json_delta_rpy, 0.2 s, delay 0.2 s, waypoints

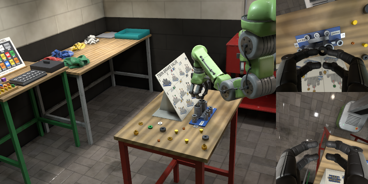R 267 -491 127, 0 0 -100, -29 96 0, 16, tips 19 -16 131, 18 16 131, -18 16 131, -18 -17 131. L 417 -71 126, 0 1 -100, 23 97 1, 18, tips 18 18 131, 18 -16 130, -18 -9 128, -18 9 128. Base. Camera -116 1402 882, 49 -77 -41, -86 -50 -9

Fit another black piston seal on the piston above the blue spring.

{"right": {"position": {"x": -1.0, "y": 0.6, "z": 0.5}, "rotation": {"roll": -0.1, "pitch": 0.2, "yaw": 0.2}, "thumb": {"thumb_x": 0.0, "thumb_y": 0.0, "thumb_z": -0.4}, "index": {"index_x": 0.0, "index_y": 0.4, "index_z": -0.4}, "middle": {"middle_x": 0.0, "middle_y": 0.6, "middle_z": 0.0}, "ring": {"ring_x": 0.0, "ring_y": -0.1, "ring_z": -0.2}}, "left": {"position": {"x": 18.2, "y": -46.2, "z": -11.7}, "rotation": {"roll": -0.3, "pitch": -0.1, "yaw": 13.1}, "grip": 0.03, "thumb": {"thumb_x": 0.0, "thumb_y": -3.6, "thumb_z": -1.9}, "index": {"index_x": 0.0, "index_y": 6.8, "index_z": -3.3}, "middle": {"middle_x": 0.0, "middle_y": -0.1, "middle_z": -0.6}, "ring": {"ring_x": 0.0, "ring_y": 0.6, "ring_z": -0.4}}, "base": {"forward": 0.2, "left": -0.1, "turn_left": 0.0}}
